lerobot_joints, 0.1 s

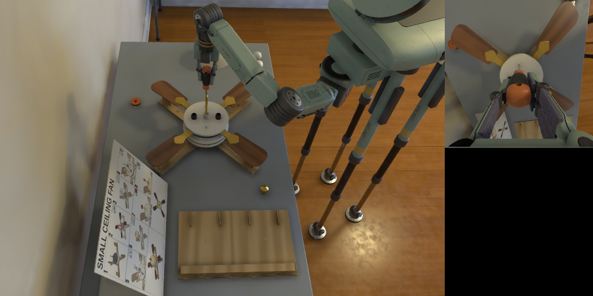R joints -29 112 66 92 66 111 47, 661 -175 1047, 0 0 -100, -87 50 0, 31. Torso joints 586. Base. Camera 1072 824 2042, -27 -54 -79, -92 39 5
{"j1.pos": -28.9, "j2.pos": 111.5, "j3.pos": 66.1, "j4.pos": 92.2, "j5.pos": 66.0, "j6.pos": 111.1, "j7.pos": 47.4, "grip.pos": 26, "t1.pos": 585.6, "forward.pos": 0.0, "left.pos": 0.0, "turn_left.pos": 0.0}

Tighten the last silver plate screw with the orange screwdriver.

{"j1.pos": -28.4, "j2.pos": 110.9, "j3.pos": 66.2, "j4.pos": 92.1, "j5.pos": 66.5, "j6.pos": 111.2, "j7.pos": 77.2, "grip.pos": 21, "t1.pos": 586.9, "forward.pos": 0.0, "left.pos": 0.1, "turn_left.pos": 0.0}
